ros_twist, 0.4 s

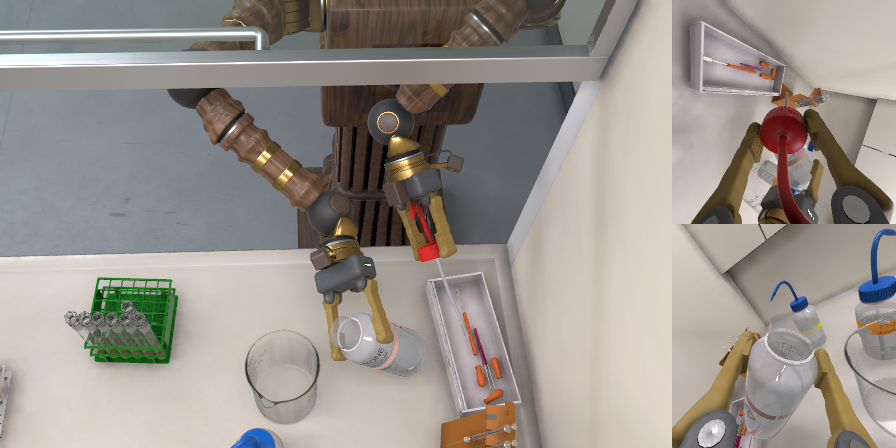R 710 -126 192, 97 18 -14, 4 -73 -68, 70. L 556 -2 187, 79 31 -53, 35 48 80, 49. Camera 1100 -200 1227, -49 4 -87, 4 100 2

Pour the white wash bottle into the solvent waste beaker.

right_twist: {linear: {x: 0.022, y: -0.074, z: 0.028}, angular: {x: 0.89, y: 0.17, z: -0.16}}
right_gripper: {position: 0.061}
left_twist: {linear: {x: 0.025, y: -0.069, z: -0.098}, angular: {x: 1.55, y: 0.14, z: -0.94}}
left_gripper: {position: 0.040}
